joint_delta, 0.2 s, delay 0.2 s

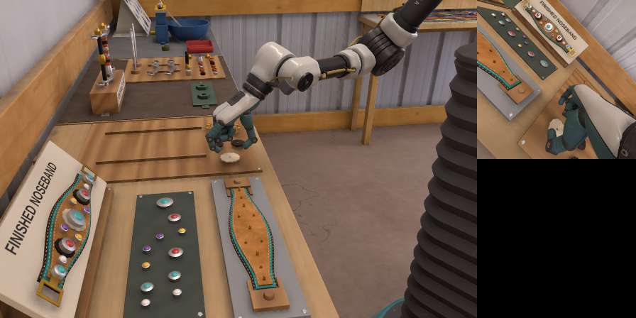R joints 1 34 94 19 -58 25, 462 -457 46, 3 -1 -100, 95 -32 3, 35, tips 15 12 111, 15 81 112, 6 43 74, -10 41 66, -22 39 60. Torso joints 435. Base. Camera 1048 259 498, -58 -68 -46, -76 65 0

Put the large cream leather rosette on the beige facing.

R460552477559563488499t499500500i500500501m500500501r500500500l500500500 B500500500
